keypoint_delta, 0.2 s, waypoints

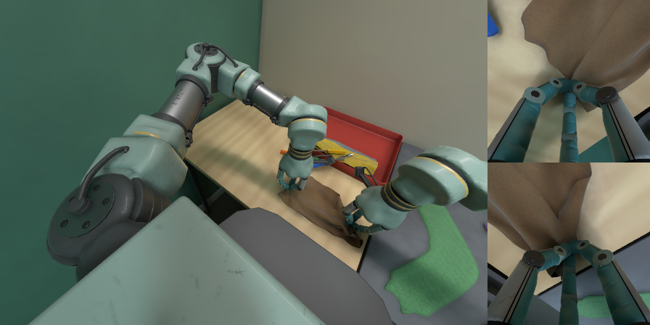R 301 453 162, -5 100 5, 94 7 -34, 0, tips 0 -4 147, 8 3 150, -6 4 149. L 154 464 286, 5 100 -5, 47 -7 -88, 0, tips 0 7 147, 7 -2 148, -10 -4 148. Base. Camera 482, 0 77 64, 100 0 0

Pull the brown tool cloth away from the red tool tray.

R500500500486499505514501495t500515492i477488484m522486484 L499501500506499491496500508t500486492i480510486m523512486 B500500500
